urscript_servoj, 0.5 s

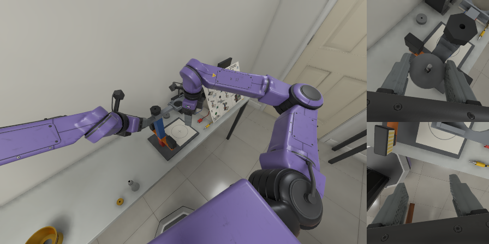R joints 110 64 84 116 62 120 -30, 440 -250 252, 1 0 -100, 66 -75 1, 65. L joints 131 28 61 116 73 40 43, 500 -45 277, 50 -50 -71, -70 -71 0, 52. Torso joints 735. Base. Camera 118 -37 659, 58 -31 -75, -48 -88 0
servoj([1.9260, 1.1217, 1.4689, 2.0296, 1.0845, 2.0946, -0.5268]) # right
rq_move(80) # right
servoj([2.2846, 0.4840, 1.0669, 2.0306, 1.2694, 0.6967, 0.7567]) # left
rq_move(115) # left
set_torso([0.735])
set_base([0.000, 0.000, 0.0000])

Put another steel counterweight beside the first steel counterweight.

servoj([2.2872, 0.4889, 1.0652, 2.0389, 1.2640, 0.6967, 0.7623]) # left
rq_move(64) # left
set_base([0.000, 0.000, 0.0004])
